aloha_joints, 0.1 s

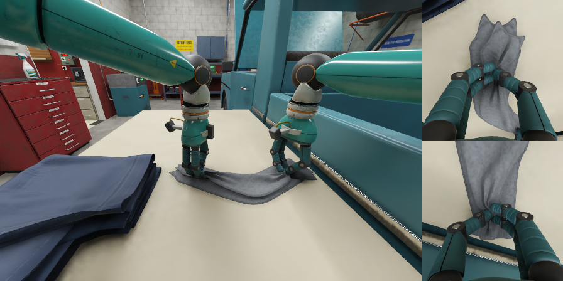R joints 64 41 -52 76 67 -90 11, 536 -202 825, 1 0 -100, 87 50 1, 0, tips 0 -9 145, 12 4 146, -12 4 146. L joints 90 25 -91 64 -86 70 33, 528 34 823, 0 0 -100, 92 -39 0, 0, tips 0 8 145, 12 -5 146, -12 -4 147. Torso joints 483. Base. Head 0 26. Camera 200 0 1070, 90 0 -43, 0 -100 0
[1.578, 0.442, -1.596, 1.118, -1.501, 1.226, 0.584, 0.00, 0.000, 0.008, 0.145, 0.012, -0.005, 0.146, -0.012, -0.004, 0.147, 1.115, 0.716, -0.901, 1.320, 1.166, -1.573, 0.196, 0.00, 0.000, -0.009, 0.145, 0.012, 0.004, 0.146, -0.012, 0.004, 0.146, 0.483, 0.000, 0.000, 0.000, 0.000, 0.450]

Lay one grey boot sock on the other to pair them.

[1.578, 0.445, -1.596, 1.120, -1.501, 1.225, 0.610, 0.00, 0.000, 0.000, 0.138, 0.012, -0.003, 0.142, -0.012, -0.002, 0.143, 1.120, 0.716, -0.907, 1.314, 1.171, -1.569, 0.133, 0.00, 0.000, -0.002, 0.140, 0.012, 0.003, 0.143, -0.012, 0.004, 0.143, 0.483, 0.000, 0.000, 0.000, 0.000, 0.450]
